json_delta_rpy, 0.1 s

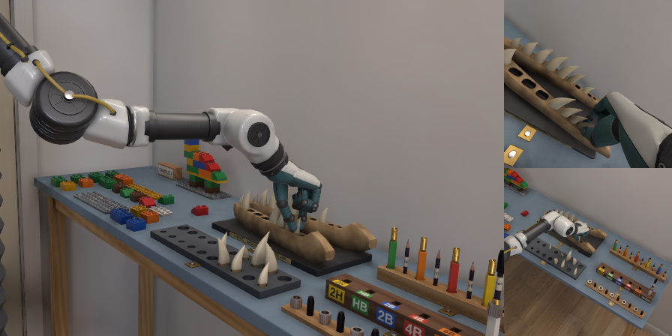R 543 -534 874, 6 -11 -99, 99 -14 8, 0, tips 15 39 124, 16 57 126, 7 45 63, -10 43 56, -22 42 51. Base. Camera -250 -1221 1195, 68 70 -20, 72 -69 4

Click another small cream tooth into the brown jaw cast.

{"arm": {"position": {"x": 0.1, "y": 0.3, "z": 0.3}}}
